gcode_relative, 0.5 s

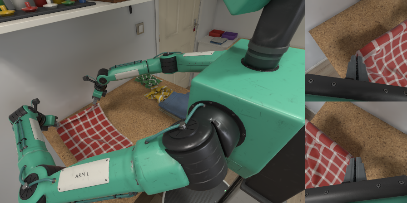R 791 154 944, 36 35 -86, 70 -71 0, 2. L 790 399 946, 35 -36 -87, -70 -71 1, 2. Base. Camera 22 420 1555, 52 -54 -66, -75 -67 -4

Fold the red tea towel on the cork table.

T1 G91 G1 X11.7 Y-0.2 Z54.2 A0.0 B0.0 C0.0 S0.0
T2 G91 G1 X11.4 Y-0.5 Z53.7 A0.0 B0.0 C0.0 S1.0
